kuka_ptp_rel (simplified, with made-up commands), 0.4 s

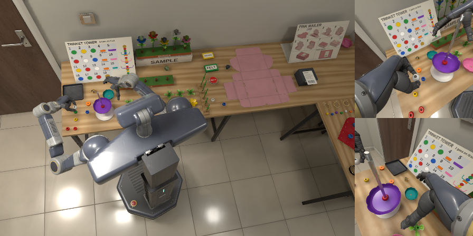R joints 10 29 -35 97 23 -78 29, 519 -2 173, -6 37 -93, 99 17 0, 96, tips 15 -27 115, 22 120 116, 4 120 116, -12 121 113, -28 117 93. L joints 59 51 -60 79 80 -79 -17, 519 240 173, -21 -36 -91, -87 50 0, 9, tips 16 -29 124, 15 -62 125, 7 -44 68, -10 -41 60, -22 -41 54. Torso joints 591. Base. Camera -352 165 1685, 31 -27 -91, -50 -86 8

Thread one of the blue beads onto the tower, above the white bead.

R: PTP_REL {A1 0.04, A2 -0.02, A3 0.02, A4 -0.01, A5 0.04, A6 0.01, A7 -0.06}
L: PTP_REL {A1 0.00, A2 -0.07, A3 -0.06, A4 0.12, A5 -0.08, A6 0.04, A7 0.09}
L: GRIP(0.0)
SET_base({forward 0.0, left 0.1, turn_left -0.54})
